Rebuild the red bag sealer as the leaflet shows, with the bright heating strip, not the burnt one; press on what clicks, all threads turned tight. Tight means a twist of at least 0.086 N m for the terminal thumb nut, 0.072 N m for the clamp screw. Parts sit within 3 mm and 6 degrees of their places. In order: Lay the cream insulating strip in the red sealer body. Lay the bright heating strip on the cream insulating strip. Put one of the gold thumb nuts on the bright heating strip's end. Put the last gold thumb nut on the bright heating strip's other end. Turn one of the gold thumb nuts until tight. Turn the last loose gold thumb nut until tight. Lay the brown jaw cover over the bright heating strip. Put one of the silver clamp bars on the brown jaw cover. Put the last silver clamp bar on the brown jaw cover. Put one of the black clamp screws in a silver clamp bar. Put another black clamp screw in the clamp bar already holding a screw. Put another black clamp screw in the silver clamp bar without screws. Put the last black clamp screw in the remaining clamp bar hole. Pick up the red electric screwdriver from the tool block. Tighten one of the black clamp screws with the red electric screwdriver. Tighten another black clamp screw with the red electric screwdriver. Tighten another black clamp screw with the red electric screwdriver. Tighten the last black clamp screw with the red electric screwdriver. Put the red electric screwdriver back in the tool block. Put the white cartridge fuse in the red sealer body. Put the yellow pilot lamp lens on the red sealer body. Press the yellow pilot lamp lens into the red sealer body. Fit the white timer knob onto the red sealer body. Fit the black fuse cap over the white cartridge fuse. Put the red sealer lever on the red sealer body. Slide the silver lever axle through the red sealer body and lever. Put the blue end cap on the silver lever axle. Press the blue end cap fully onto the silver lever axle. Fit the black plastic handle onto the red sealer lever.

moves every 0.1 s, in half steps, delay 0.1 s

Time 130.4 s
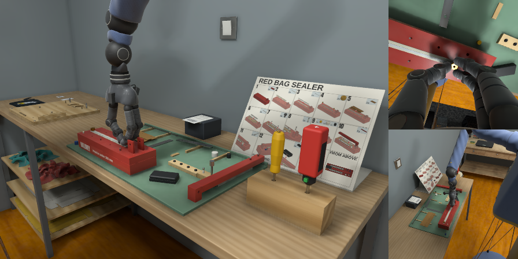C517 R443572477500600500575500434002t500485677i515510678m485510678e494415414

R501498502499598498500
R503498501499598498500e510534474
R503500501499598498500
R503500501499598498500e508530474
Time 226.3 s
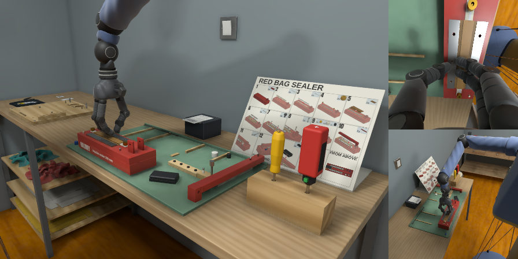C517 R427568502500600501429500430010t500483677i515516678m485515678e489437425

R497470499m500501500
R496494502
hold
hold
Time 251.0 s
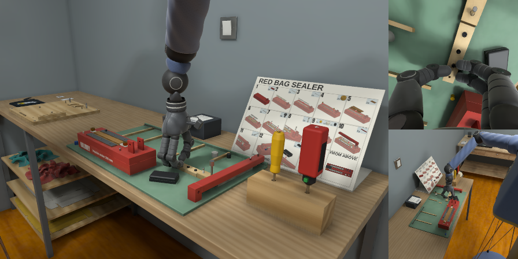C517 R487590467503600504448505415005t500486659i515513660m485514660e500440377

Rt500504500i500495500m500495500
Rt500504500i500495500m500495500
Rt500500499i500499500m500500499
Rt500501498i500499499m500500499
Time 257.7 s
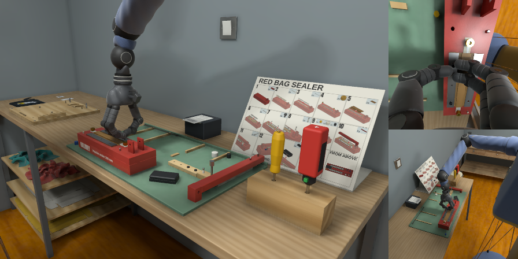C517 R438575491495600494429492430000t500488659i515512661m485509659e492441415

hold
R496500502
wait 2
Rt500501500i500497498
Ri500499499
Rt500499500i500501500m500501500
Rt500497500i500502500m500503500
Rt500496500i500504500m500504500
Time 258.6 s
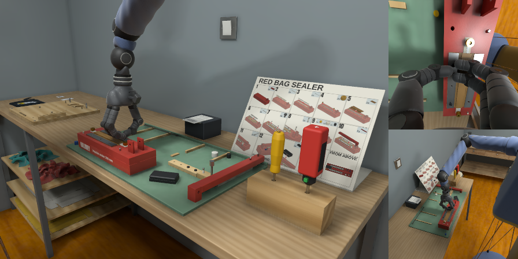C517 R438576491495600494429492430001t500487658i515512661m485509659e492441415

Rt500493500i500506500m500507500
Ri500506500m500507501
hold
hold
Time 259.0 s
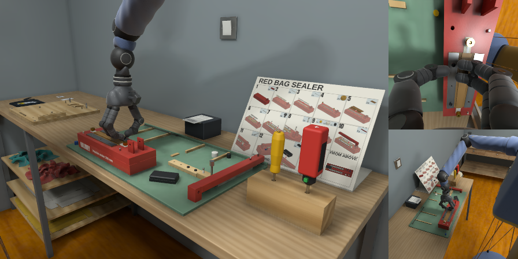C517 R438576491495600494429492430014t500481658i515518661m485517660e492441415

Ri500500499m500502500
R497496499
R497492499
R498486501
R498480501
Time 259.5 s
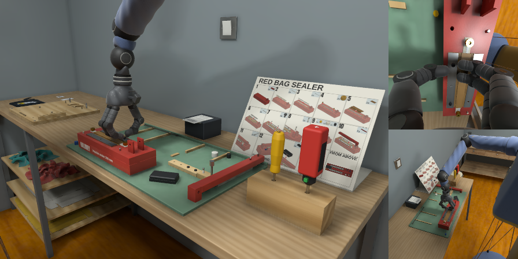C517 R438575491495600494429492430016t500480658i515518660m485518660e492441415

R498478501
R498484501
hold
hold
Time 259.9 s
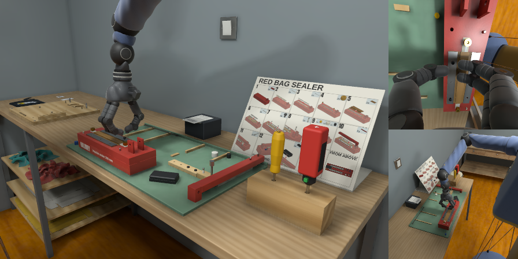C517 R438572491495600494429492430016t500480658i515518660m485518660e493439415

hold
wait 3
R508478494502498499500t500501500i500499500m500499500
R522462486
R550466471504496498500
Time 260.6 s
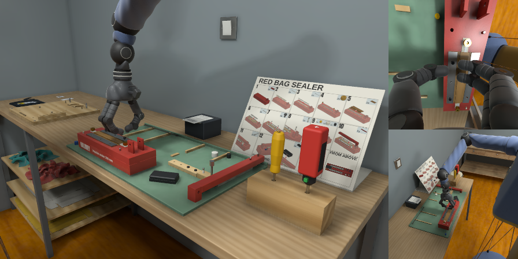C517 R440569490496600495430493429015t500481658i515518660m485518660e494436411

R574484456504492498500e522474427
R588494447504490498500e522472418
R592496445505490496500
R592498445505490496500
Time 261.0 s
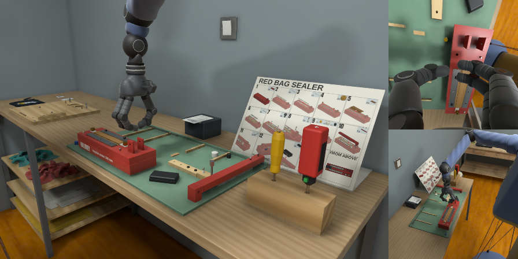C517 R456566481497600497434496425014t500481658i515517660m485518660e499430394

R594496446505490496500
R594498446505490496500
R592502445505490496500e505488423
R586520448505490496500e502500431
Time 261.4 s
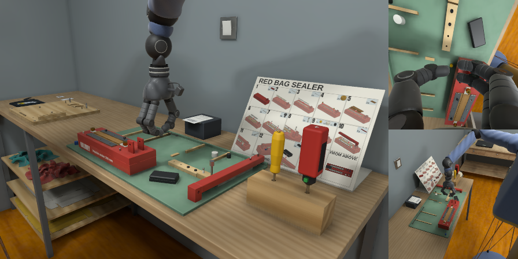C517 R478566469500600501440501420014t500481658i515517660m485518660e501427376

R575540457505490496500e499518445
R549562472505492496500e498536470
R518572487503494497500e497546493
R499564498503494497500e496542506
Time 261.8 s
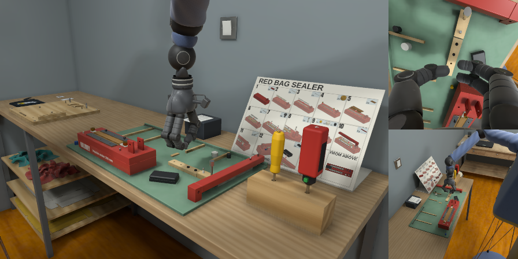C517 R492577461502600503446504416014t500481658i515517660m485518660e501433369

R496548500
R496524502
R496506500
hold
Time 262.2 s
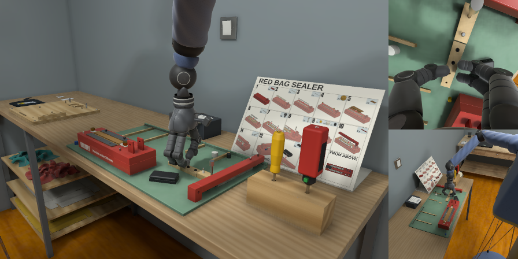C517 R492586461503600504448505415014t500481658i515517660m485518660e500437370

hold
hold
hold
hold
R499508503
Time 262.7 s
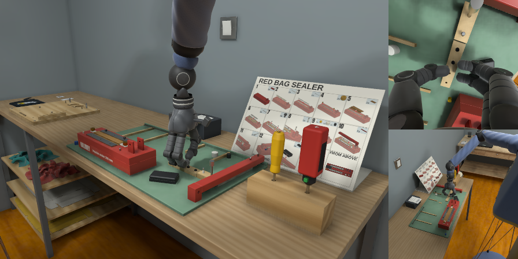C517 R492586461503600505448505415014t500481658i515517660m485518660e500437370

R499518503
R498518501
R500510500
R498504501
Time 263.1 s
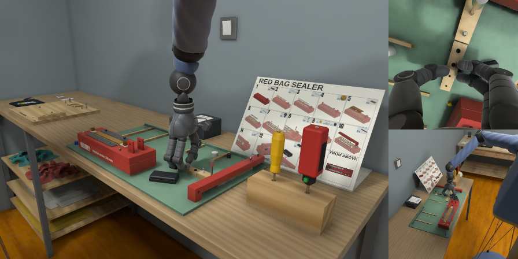C517 R492590462503600505448505415014t500481658i515517660m485518660e500439371

hold
hold
Ri500501501
hold
hold
Rt500505500i500496501m500495500
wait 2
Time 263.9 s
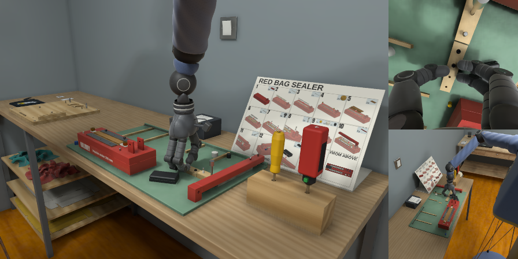C517 R492590462503600504448505415010t500483658i515516660m485516660e500439371

Rt500504500i500495500m500495500
Ri500495500m500495500
Rt500503500m500495500
Rt500499499i500501500m500500501
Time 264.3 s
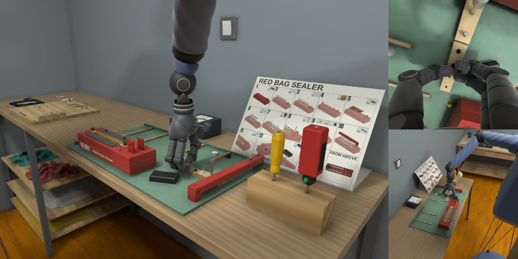C517 R492590462503600504448505415001t500487659i515511660m485510660e500439371

Rt500501499i500499500m500501500
R498496501
R498490501i500498500m500500499
R498488501
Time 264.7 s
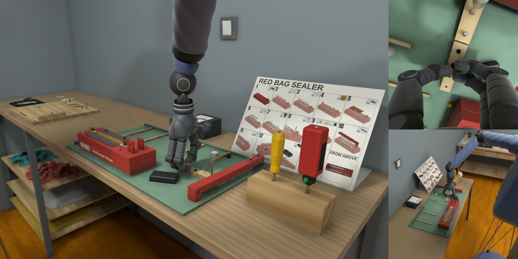C517 R492590462503600505448505415000t500488658i515511660m485510660e500439371

Ri500498499m500499500
hold
Rt500501499
hold
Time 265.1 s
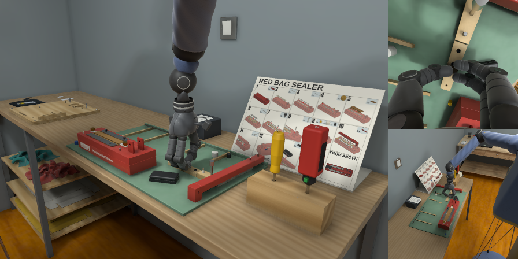C517 R492589462503600505448505415000t500488658i515510660m485509659e500439370

Rt500501500
hold
R498500501
R498502501m500499500
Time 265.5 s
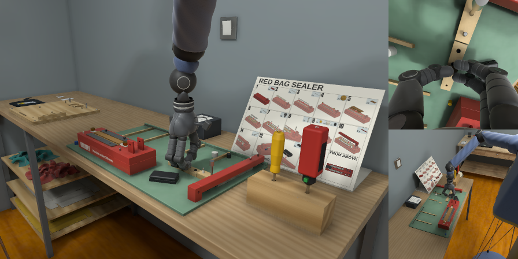C517 R492589462503600505448505415000t500489658i515510660m485509660e500439370

R498504501m500500499
Rt500496500i500502500m500504500
R498500501t500493501i500506501m500508501
Rt500492501i500507501m500509501
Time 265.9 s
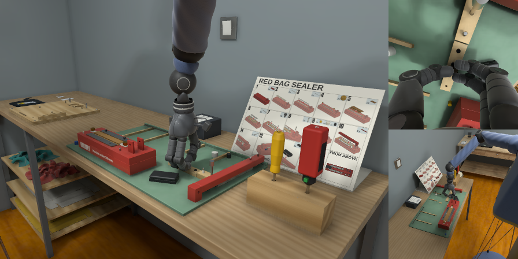C517 R492589462503600505448505415000t500488657i515511659m485510659e500439371

hold
Rm500503500
hold
Ri500501500
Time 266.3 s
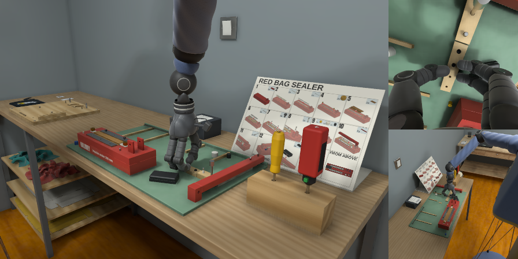C517 R492590462503600505448505415014t500481658i515518660m485518660e500439371

hold
R497500499
R497502499
hold
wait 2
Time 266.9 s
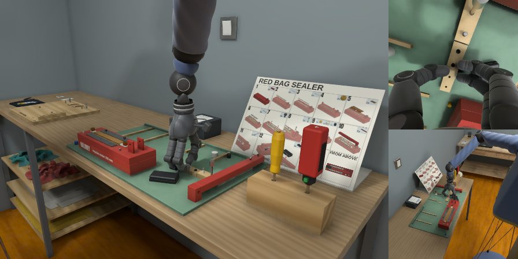C517 R492590462503600504448505415014t500481658i515517659m485518660e500439371

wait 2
R499496503
R501494502
Ri500501501
R498500501
Ri500499500
